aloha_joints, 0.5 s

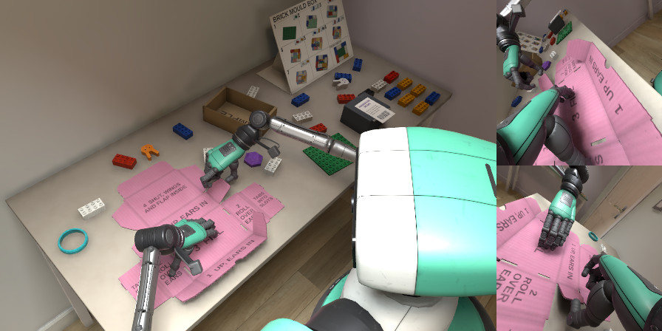R joints 59 34 -49 67 98 -68 -65, 584 -132 45, 4 19 -98, 20 96 19, 28, tips 16 17 106, 16 77 108, 7 43 74, -10 40 66, -22 39 60. L joints 45 33 -49 96 70 -67 -43, 478 45 3, 8 0 -100, -13 99 -1, 96, tips 15 29 113, 20 -121 114, 4 -123 113, -13 -122 111, -28 -117 92. Torso joints 244. Base. Camera 8 378 945, 46 -51 -73, -70 -71 5
[0.778, 0.580, -0.859, 1.680, 1.222, -1.161, -0.749, 1.00, 0.015, 0.029, 0.113, 0.020, -0.121, 0.114, 0.004, -0.123, 0.113, -0.013, -0.122, 0.111, -0.028, -0.117, 0.092, 1.029, 0.597, -0.855, 1.173, 1.704, -1.184, -1.133, 0.29, 0.016, 0.017, 0.106, 0.016, 0.077, 0.108, 0.007, 0.043, 0.074, -0.010, 0.040, 0.066, -0.022, 0.039, 0.060, 0.244, 0.000, 0.000, 0.000]

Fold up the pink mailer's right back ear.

[0.779, 0.567, -0.878, 1.649, 1.204, -1.167, -0.752, 1.00, 0.016, 0.021, 0.117, 0.021, -0.116, 0.117, 0.004, -0.121, 0.116, -0.012, -0.122, 0.111, -0.028, -0.118, 0.091, 0.981, 0.594, -0.797, 1.085, 1.779, -1.192, -1.278, 0.28, 0.016, 0.018, 0.106, 0.016, 0.077, 0.108, 0.007, 0.043, 0.075, -0.010, 0.040, 0.066, -0.021, 0.039, 0.060, 0.243, 0.000, 0.000, 0.000]
